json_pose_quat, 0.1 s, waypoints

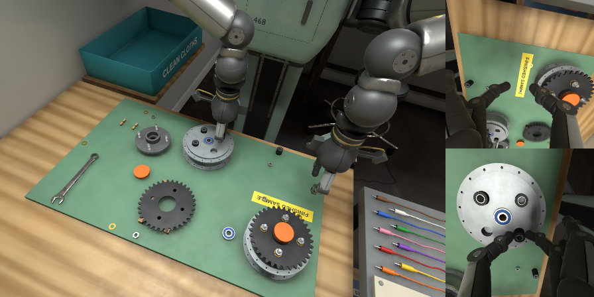R 357 -62 81, -5 -1 -100, -99 -10 5, 18, tips 0 -19 145, 23 78 145, 0 16 147, -23 79 145. L 464 209 144, -1 0 -100, 100 9 -1, 32, tips 0 26 145, 23 -103 129, 0 -24 146, -23 -100 132. Base. Camera 869 65 626, -64 -15 -76, -34 94 10
{"right": {"position": [0.357, -0.062, 0.081], "rotation": [0.020, 0.740, -0.672, -0.015], "gripper": 0.018, "thumb": [0.000, -0.019, 0.145], "index": [0.023, 0.078, 0.145], "middle": [0.000, 0.016, 0.147], "ring": [-0.023, 0.079, 0.145]}, "left": {"position": [0.464, 0.209, 0.144], "rotation": [0.002, -0.676, -0.737, 0.004], "gripper": 0.032, "thumb": [0.000, 0.026, 0.145], "index": [0.023, -0.103, 0.129], "middle": [0.000, -0.024, 0.146], "ring": [-0.023, -0.100, 0.132]}, "base": [0.000, 0.000, 0.000]}

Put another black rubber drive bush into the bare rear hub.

{"right": {"position": [0.357, -0.062, 0.080], "rotation": [0.020, 0.740, -0.672, -0.016], "gripper": 0.031, "thumb": [0.000, -0.027, 0.145], "index": [0.023, 0.091, 0.138], "middle": [0.000, 0.025, 0.146], "ring": [-0.023, 0.091, 0.139]}, "left": {"position": [0.464, 0.210, 0.144], "rotation": [0.003, -0.676, -0.737, 0.003], "thumb": [0.000, 0.027, 0.144], "ring": [-0.023, -0.104, 0.128]}}
